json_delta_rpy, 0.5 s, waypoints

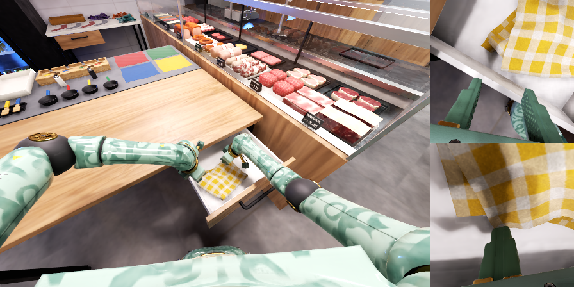R 554 -84 679, 17 32 -93, -73 67 9, 0. L 431 61 787, 18 -6 -98, -69 -72 -8, 48. Base. Head -4 52. Camera 148 -5 1351, 62 -4 -78, -7 -100 0

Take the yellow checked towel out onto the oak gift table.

{"right": {"position": {"x": 1.0, "y": 3.2, "z": -1.7}, "rotation": {"roll": -1.4, "pitch": -0.4, "yaw": 0.6}, "grip": 0.25}, "left": {"position": {"x": 0.0, "y": 0.0, "z": -0.2}}, "base": {"forward": 0.1, "left": 0.0, "turn_left": 0.0}}
